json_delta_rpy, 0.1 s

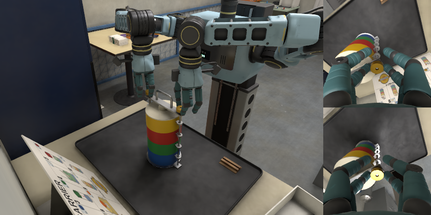R 475 -16 260, 0 0 -100, -50 -86 0, 20, tips 18 -18 131, 19 18 131, -19 20 132, -19 -20 132. L 443 146 259, 0 0 -100, 50 86 0, 20, tips 19 18 131, 19 -17 131, -19 -20 132, -19 20 132. Base. Camera 891 513 629, -57 -61 -55, -73 69 0

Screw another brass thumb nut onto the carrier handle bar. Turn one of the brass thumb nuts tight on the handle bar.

{"right": {"position": {"x": -3.3, "y": -2.3, "z": 0.1}, "rotation": {"roll": 0.0, "pitch": 0.0, "yaw": -12.6}, "grip": 0.19}, "left": {"position": {"x": 3.1, "y": 2.1, "z": -0.1}, "rotation": {"roll": -0.1, "pitch": 0.1, "yaw": -12.6}}}
